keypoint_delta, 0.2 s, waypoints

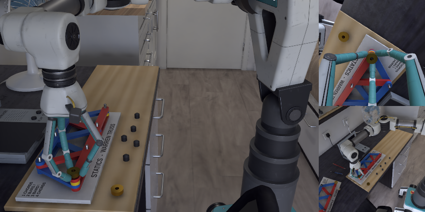R -182 442 586, 0 100 0, -100 0 2, 22, tips 0 -17 199, 16 7 199, -14 10 199. Base. Camera 513, 0 44 90, 100 0 0

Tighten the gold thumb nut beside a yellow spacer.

R500500501472500477528500523t500507498i489498497m508493496 B500500500
